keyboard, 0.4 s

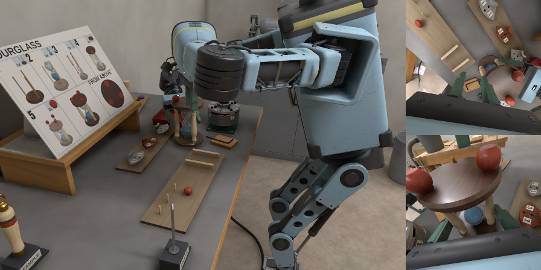R -58 488 1017, 35 48 -80, -92 0 -40, 88. L -32 378 920, -1 100 1, -36 -1 93, 34. Base. Camera 559, 0 47 88, 100 -1 0

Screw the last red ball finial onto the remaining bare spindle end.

R> x7 L> a2 f30 s87 q1
